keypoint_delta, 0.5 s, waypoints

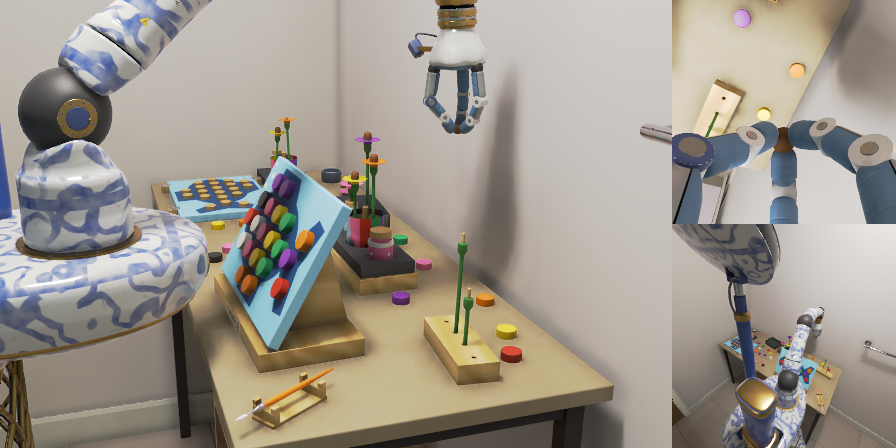R 193 228 1242, 6 100 0, 98 -6 18, 9, tips 0 -13 146, 11 6 146, -10 6 146. Base. Camera 535, 0 30 95, 100 1 0

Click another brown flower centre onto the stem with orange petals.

R501500499509500501491501498t500512493i485492491m514491491 B500500500
